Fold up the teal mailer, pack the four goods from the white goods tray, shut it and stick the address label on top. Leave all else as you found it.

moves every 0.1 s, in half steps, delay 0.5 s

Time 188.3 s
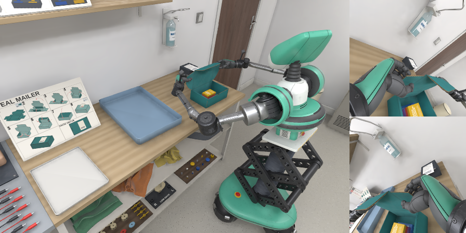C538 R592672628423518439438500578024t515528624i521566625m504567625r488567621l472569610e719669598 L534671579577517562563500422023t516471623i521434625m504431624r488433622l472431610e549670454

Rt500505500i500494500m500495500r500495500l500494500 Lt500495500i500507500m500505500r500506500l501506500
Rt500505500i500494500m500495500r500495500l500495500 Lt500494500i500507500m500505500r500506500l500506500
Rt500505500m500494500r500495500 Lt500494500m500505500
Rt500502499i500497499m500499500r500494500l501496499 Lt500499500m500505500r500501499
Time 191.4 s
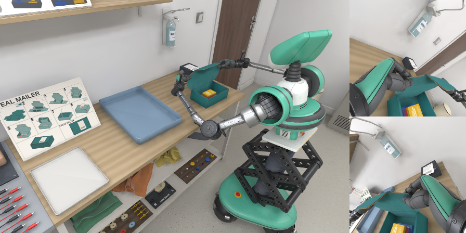C538 R592672628423518439438500578000t516538624i521552626m504552625r487551622l472551609e719668598 L534672579576517562563500422000t516461625i522449626m505448624r487449622l473451610e558688462

Re476550476
Re469552475
R500502496500504500500e475548472 L504498498500494500500
R503502492500518500500e508534475 L507500493498476500500e515520466
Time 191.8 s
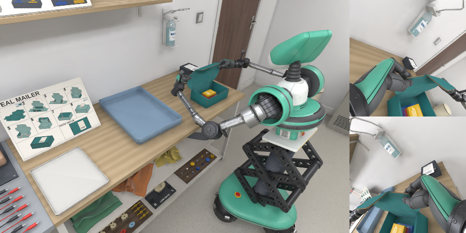C538 R592672628423518439438500578000t516538624i521552626m504552625r487551622l472551609e717675596 L534672579576517562563500422000t516461625i522449626m505448624r487449622l473451609e560690464

R507502487500532498500e540512482 L515500488498460500500
R508502483500538500500 L519500486500454500500
R508502479500538500500 L521500486500454500500
R506502477500536500500 L521500490500454500500e529528463
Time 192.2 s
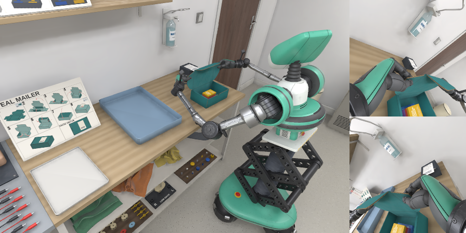C538 R592672628423518439438500578000t516538624i521552626m504552625r487551622l472551609e712685591 L534672579576517562563500422000t516461625i522449626m505448624r487449622l473451609e560690464

R504502476500538500500i499493497l501499500 L523500492500454500500e556556499
R501502474498542502500 L523500494500454500500e583578530
R499502470498546502500 L526500495500452500500e599580551
R497502466498548500500 L528500497500450500500t502468484i497521490r501503499l500501499
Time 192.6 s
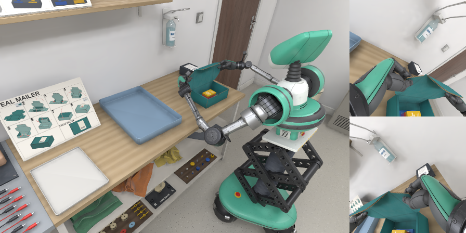C538 R593672627413518454454500589000t516538624i521552626m504552625r487551622l472551609e717689587 L535672577560518578579500439000t516461625i522449626m505448624r487449622l473451609e562693454

R494502460500548500500t500509497i500495498m500499499r501497499 L532500499500452498500t501477490i498515494m500503498r501502499
R490502455500542500500t500503500i500499500m500499500r500499500 L538500502500456498500t500493498i499505499m500501500r500501500l500501500e590536559
R485502453498534498500t500499500i500501500m500501500r500501500l500501500e439528434 L543500506498464498500t500501500i500499500m500499500r500499500l500499500e561518544
R484502461498518496500t500498500m500501500r500502500l500503500e467510471 L535502507496482498500t500501500m500499500r500498500l500498500e520504522
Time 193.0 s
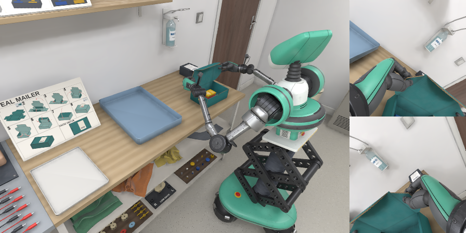C538 R594672624404518480480499598000t516539624i521552626m504552625r487551622l473552610e717699579 L539671576532518593594501467000t516460625i522449626m505448624r487449622l473451609e572703451

R487504473499502494500t500498500i500501500m500502500r500503500l500504500 L525504508492498499500t500501500i500498500m500498500r500497500l500497500e490496505
R490504479499492492500t500497500i500501499m500503500r500503500l500504500 L519506506490508499500t500501500i500498500m500498500r500497500l500497500e478494496
R492504481499488490500 L517506506488512499500t500501499i500496501m500498500l500497500
R492502483499482486500t499492500i499508499m500508500r500507499l500510500 L515504507486516499500t500505498i500490498m500492500r500492500l500491500
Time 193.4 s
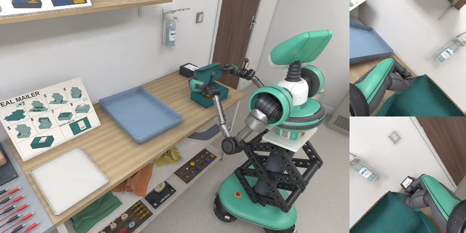C538 R595672619402518513513499599000t516539624i521553626m504553625r487551622l473551610e702713559 L544671575500518598600501500000t516461625i523448626m505448624r487449622l473451609e593714463

R493500487498478484500t499486499i499516499m500510499r500512500l500512500 L511504507484520500500t500511498i500484496m500488500r500487500l499487501
R495498490498474482500t499486499i499515498m500513499r501510499l500514500 L507504505482526500500t500514498i500481494m500487500l499483500
R495496492498470482500t500500499i500503498m500504500r500504500l499503500 L506502501480530500500t499500500i499492497m499498501r500498500l499495500
R497496492500468482500t500501500i501500499m500505500r500505500l499505500 L504498500480530502500t500500501i499497500m499497501r500497500l500494500
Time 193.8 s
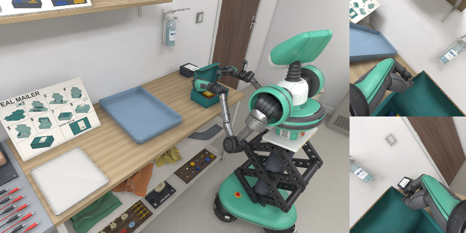C538 R594673614404522520520500598006t516536625i521557627m504556625r487554622l473555609e698714556 L549672575493521597600501507005t516465626i522445627m505445624r487446622l473448609e594715464

R499496494500468482500t500496500i501502500m500509500r500510500l499508500 L506496499480530502500t500504501i499499502m499493501r500492500l500492500
R502494498502468482500t500489501i501509501m500514500r500514500l500513500 L502498500482534504500t500512500i500494502m500485499r500490500l500486500
R502496500504464483500t500490500i501507500m500508500l500510499 L500496498484536506500t500511500m500486500r500489500
R502498500504462483500i501505500m500502500 L498498496484538506500i500498501m500495500r500493500l500494500
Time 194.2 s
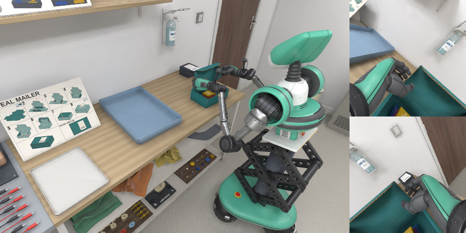C538 R593674611405532507507499600031t515524624i520571625m504567625r487564622l473567610e701712563 L552673576505531595600501494028t515474624i522430624m505433624r487435622l473435610e587712463

R502498500503462486500i501500500 L500496496484538506500m500502500r500495500l500498500e450458487
R500496500503462486500l500501500 L500498498484538506500
R500496500505466485500i500495501 L500498498486534505500i500504500
R500498498503478492500i500494501 L502498500492522503500i500505500
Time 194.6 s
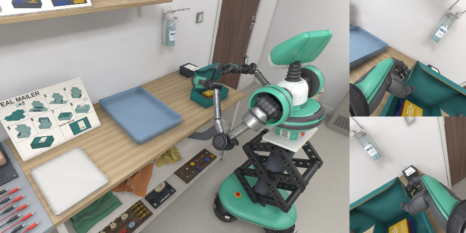C538 R593673610411544486485499599043t515520624i521579625m504578625r488574621l472576610e705705573 L553672575524544586596501472041t515479624i521422625m504424626r487428622l472425610e576706460

Ri500494500 L502500500i501506500
Ri501494500
Ri501495500 Li501504500
Ri501495500 Li501504500
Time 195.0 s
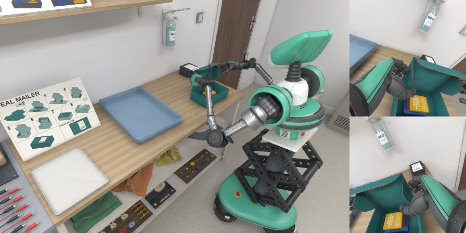C538 R595673609423554466459499591053t515515624i521585625m504580625r487579621l472582609e709697582 L553672574543554572586501449052t515486624i521416625m504420625r487420622l472418609e566698458

hold
R502500502498496504500t500504500i501495500m500497500r500496500l500495500 L498500498504504498500t500496500i501505500m500504500r500504500l500503500
R518498520491486515500t500505500i500495500m500491500r500495500l500494500 L477498486515514490500t500495500i501506500m500505500r500505500l500508500
R532498541486476525500i500495500m500490500r500495500l500494500 L453498474525524484500t500495500m500505500r500505500l500504500
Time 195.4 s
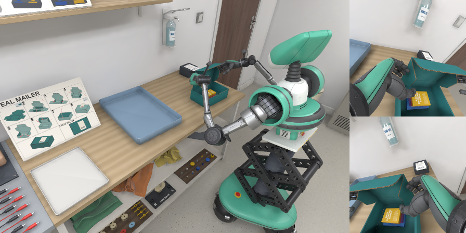C538 R595673609428557460451500587051t515514624i521581625m504580625r487579621l472582609e709695585 L553672573548558566581500441050t515486624i520420625m504420625r487420622l472418609e563695458

R536498557485472528500t500504500i500495500m500496500r500495500l500494500 L435496472526530481500t500496500i500505500m500505500r500506500l500504500
R529498568488470521500t500503500i500495500m500497500r500495500l500496500 L428496481521532486500t500496500m500505500r500505500l500503500
R514498579493466513500t500503500 L419496498511536491500t500496500
R496496583496464504500t500504500 L419496516506536497500t500498500i500502500m500501500
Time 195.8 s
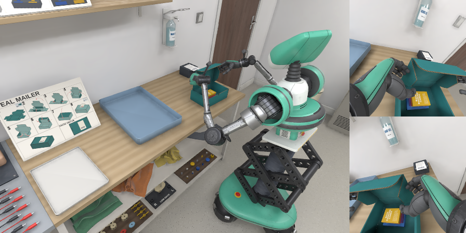C538 R595673609428557459450500587049t515515624i521578625m504580625r487579621l472581609e709695585 L553672573549557566580500440048t515485624i521423626m504421625r487421622l472419609e563695458

R475496573500464502500i500498500 L429496533502534500500t500493499i500505499m500502500
R464496562502468500500t500499500i500499500 L440498544500532500500t499500500i500501500m501500500
R470498539502478498500t500501500i500499500 L463496534500522500500t500499500i500499500m500501500
R488498517i500501500 L485498515
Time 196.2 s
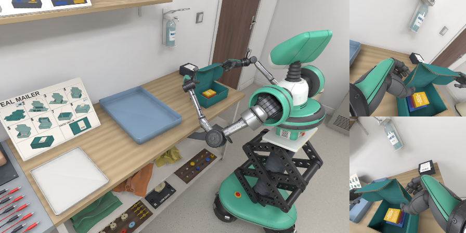C538 R602672619430540442435498576037t515520624i521572625m504571625r487572621l473573609e711695584 L542671568567541562567503426036t515480624i521429626m504428625r487428622l472425609e564695456

Rt500501500 L498502500498500502500
R504500500500502500500
hold
hold
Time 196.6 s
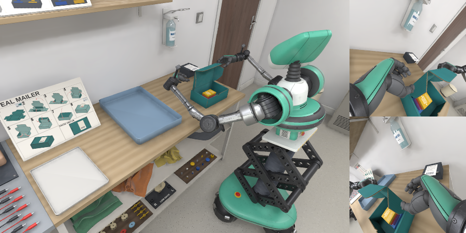C538 R598671634446538425418496557031t515523624i521569625m504570625r487570621l473573609e693683593 L527670573582538544546504411028t515475624i521433625m504430625r487429622l473427609e556682476

hold
hold
R500500498
L500498500
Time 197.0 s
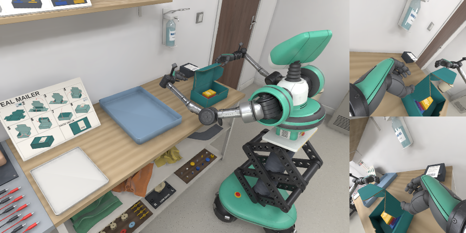C538 R597670636449538423416496554031t515524624i521570625m504570625r487570621l473573609e689678595 L526670575583538540542504409030t515476624i521430625m504430625r487429622l473427609e555678480

hold
hold
hold
R482498478 L525500514
R466500457 L549500525
